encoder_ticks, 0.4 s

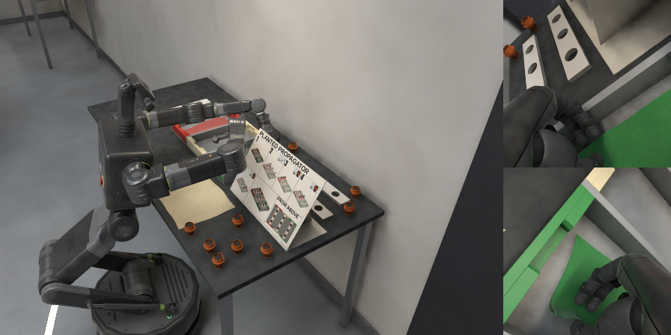R joints 109 7 -102 80 106 -64 -33, 500 66 39, 16 -32 -93, -16 93 -34, 17, tips 15 31 124, 24 62 125, 6 63 125, -10 40 66, -21 39 60. L joints 91 15 -64 43 94 -79 -55, 666 93 50, -1 5 -100, -20 98 5, 17, tips 15 -31 124, 23 -62 125, 6 -63 125, -10 -40 66, -21 -39 59. Torso joints 180. Base. Camera 0 -1419 1157, 29 75 -59, 93 -36 1
3288,2126,893,2955,3249,1315,1674,17,15,31,124,24,62,125,6,63,125,-10,40,66,-21,39,60,3084,2219,1318,2532,3121,1146,1421,17,15,-31,124,23,-62,125,6,-63,125,-10,-40,66,-21,-39,59,180,0,0,2048

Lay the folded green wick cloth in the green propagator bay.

3297,2131,902,2957,3255,1303,1673,50,15,14,124,24,79,125,6,80,125,-10,40,66,-21,39,59,3094,2214,1321,2523,3121,1137,1422,50,15,-15,124,23,-79,125,6,-82,125,-10,-40,66,-22,-39,60,180,0,0,2048
